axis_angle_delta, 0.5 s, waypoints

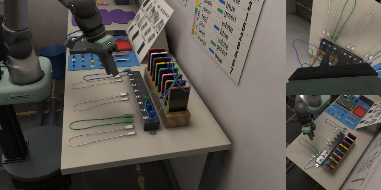R 411 -430 195, 32 -13 -94, -46 85 -28, 25. Base. Camera 335 -1148 621, 20 78 -59, 97 -22 4

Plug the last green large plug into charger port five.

position: 1.4 -0.7 -10.9; rotation: 0.55 -0.56 -0.63 35.1; gripper: 2.6
base: 0.0 0.0 0.0
